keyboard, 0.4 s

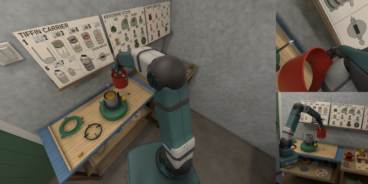R -143 493 611, 18 96 21, -75 -1 66, 96, tips 16 -21 117, 23 115 117, 5 112 123. Base. Camera 773, 0 75 66, 100 0 0

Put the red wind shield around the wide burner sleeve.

> a7 r49 s52 q4 thumb 0 1 1 index 0 -2 0
